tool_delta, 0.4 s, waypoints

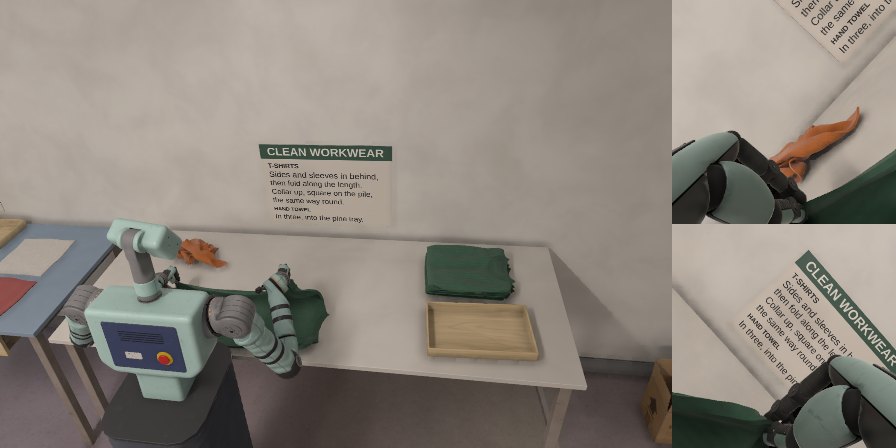R -277 1300 1602, 7 87 50, 11 -50 86, 0, tips 12 31 105, 18 41 105, 3 41 105. L -752 1367 1708, 6 88 46, -12 47 -88, 0, tips 11 -31 105, 18 -38 104, 3 -39 105. Base. Camera 1449, -3 55 83, 100 6 0

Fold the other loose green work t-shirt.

R500500501t507540474i495472482m502485490 L501476513500500500500t508459474i495526483m502514491 B474500500
